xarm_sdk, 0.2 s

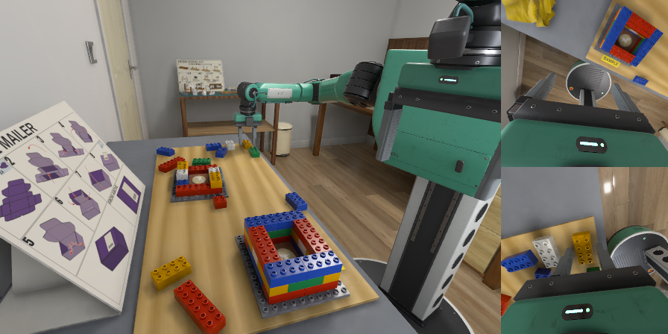R 279 -622 33, 0 0 -100, -95 31 0, 46. L 454 133 260, 0 0 -100, 0 -100 0, 110. Base. Camera 799 264 389, -47 -77 -42, -86 51 3
right.set_servo_cartesian([279.3, -621.5, 33.1, 179.9, 0.0, -107.9])
right.set_gripper_position(358)
left.set_servo_cartesian([454.4, 132.8, 259.6, -179.9, 0.1, 0.0])
left.set_gripper_position(850)
base.move(0.0, 0.0, 0.0)

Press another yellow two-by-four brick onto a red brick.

right.set_servo_cartesian([279.4, -622.3, 26.3, 179.9, 0.0, -107.9])
right.set_gripper_position(49)
left.set_servo_cartesian([454.5, 132.8, 259.3, -179.9, 0.1, 0.0])
base.move(0.0, 0.1, 0.0)
